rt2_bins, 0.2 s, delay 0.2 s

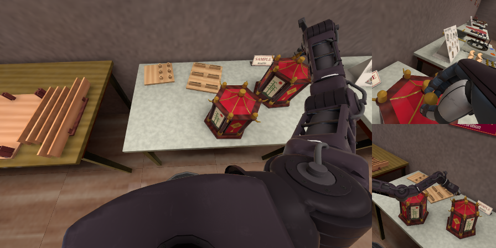R 548 -645 319, 47 -13 -87, -3 -99 14, 14, tips 14 24 104, 20 50 105, 5 51 105, -8 36 47, -18 35 43. Base. Camera 112 -17 673, 46 -10 -88, -21 -98 0

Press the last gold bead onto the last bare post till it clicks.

0 128 128 128 128 128 128 255 128 128 128 128 128 128 128 128 128 128 128 128 128 128 128 124 130 122
